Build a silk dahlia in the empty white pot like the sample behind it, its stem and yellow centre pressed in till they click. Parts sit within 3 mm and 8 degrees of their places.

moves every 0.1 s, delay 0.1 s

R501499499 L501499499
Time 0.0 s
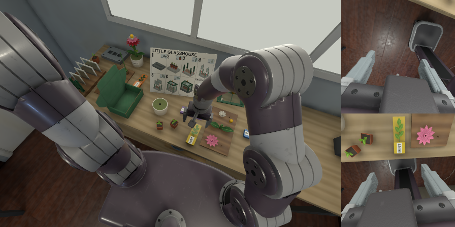C560 R527667333500600500596500473094e537551296 L410641320499600500596501472094e448536287

R505499498500501500500
R511500497500502500500
R519500494500504500500
R525500493500505500500
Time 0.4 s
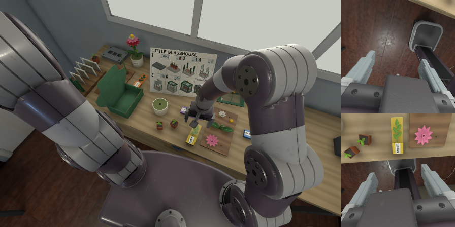C560 R530667332500600499596499471094e539551296 L411641320500600500596500472094e448536287

R525499493500505501500
R520499494500503500500
R512499497
R505500498
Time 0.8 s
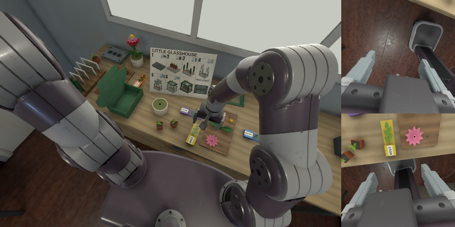C560 R538667330500600500594500465094e544549295 L410641320500600500596500472094e448536287

R501500498500501500500
hold
R501499499
B499502498
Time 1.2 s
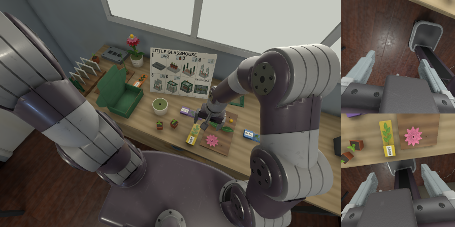C560 R539667329500600500594500465094e545549295 L410641320500600500596500472094e448536287

B497506493
B493512486
B489518479
B486525472
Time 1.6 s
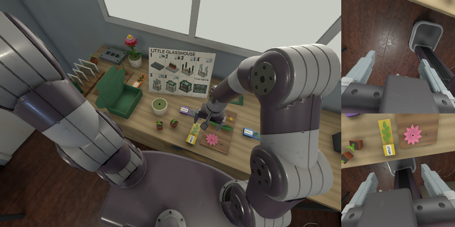C560 R539667329499600499594500465094e544549295 L410641319499600500596501472094e447536286

B484531465
B481536458
B478541452
B476546447
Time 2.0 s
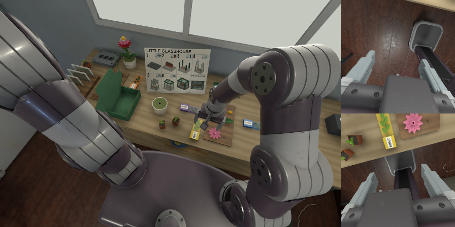C560 R539667329500600500594500465094e546549296 L410641320499600500596501472094e449536287

B474550443
B473554439
B471558434
B470561431
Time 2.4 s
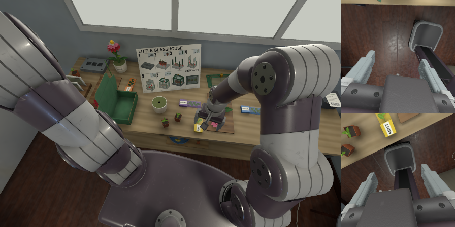C560 R539667330500600500594500465094e546549297 L410641320499600500596501472094e450536287

B469563428
B468565426
B467565426
B467566425
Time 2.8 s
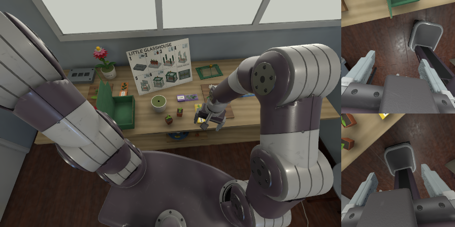C560 R539667330500600500594500465094e547549297 L410641320499600500596501472094e451536287

B468566425
B468565426
B468563428
B470560431
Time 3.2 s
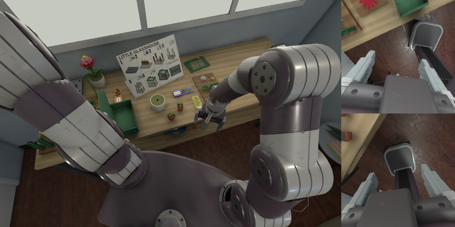C560 R539667330500600500594500465094e547549297 L411641320500600500596500472094e451536287

B471558434
B472555437
B474551442
B476547446
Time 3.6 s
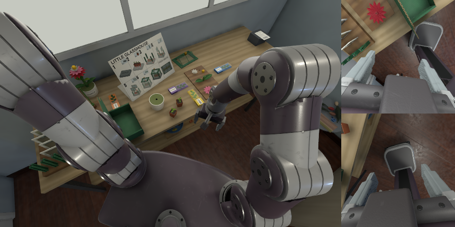C560 R539667330500600500594500465094e547549297 L411641320500600500596500472094e450536287

B478542452
B480537458
B483531465
B487525471
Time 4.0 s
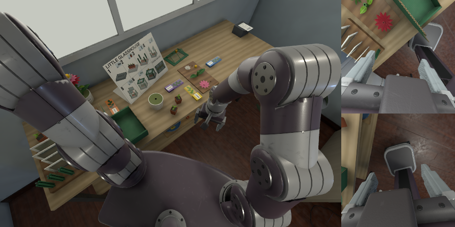C560 R540667329500600500594500465094e547549296 L411641320500600500596500472094e450536287

B490519477
B493513484
B496507492
hold
